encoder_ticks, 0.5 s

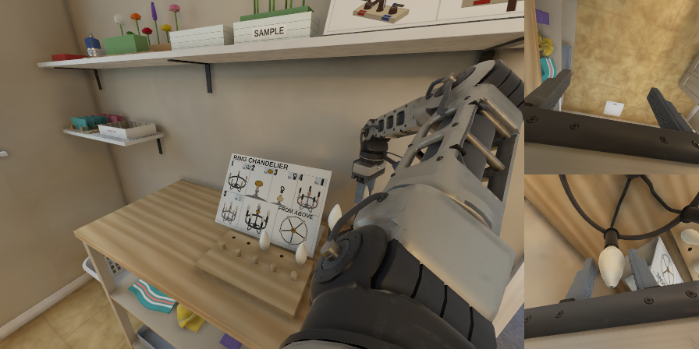R joints 34 124 -83 67 -44 68 138, 71 -732 1056, 0 0 -100, 39 92 0, 46. L joints 149 14 -119 76 -34 98 -130, 398 66 1327, 0 0 -100, 0 100 0, 110. Torso joints 479. Base. Head -62 24. Camera 83 -82 1386, 43 -81 -41, -88 -47 0
2434,3463,1107,2808,1552,2822,3618,46,3745,2207,693,2908,1665,3164,573,110,479,0,0,2048,1342,2321

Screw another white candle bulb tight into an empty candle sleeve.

2448,3513,1228,2769,1495,2969,3215,46,3745,2206,693,2908,1665,3164,573,110,479,0,0,2048,1342,2321
